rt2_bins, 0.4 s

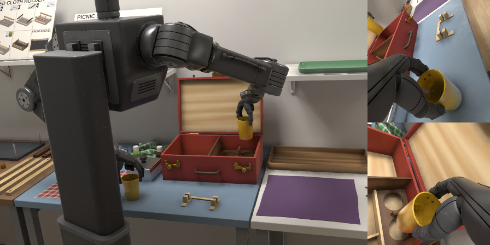R 596 -96 988, -1 0 -100, 46 89 0, 55, tips 13 8 104, 20 76 106, 5 76 105, -9 35 47, -18 35 43. L 156 121 873, 0 0 -100, -75 66 0, 56, tips 13 -7 104, 20 -76 105, 5 -75 105, -9 -36 47, -18 -35 43. Base. Camera -725 -875 1468, 74 61 -29, 61 -78 -8

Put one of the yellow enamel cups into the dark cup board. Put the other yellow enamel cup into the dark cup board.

0 131 127 110 128 128 128 127 128 128 128 128 128 128 128 128 128 128 128 128 128 128 128 128 128 128 128 128 128 126 128 128 128 128 128 128 128 128 128 128 128 128 128 128 128 128 128 128
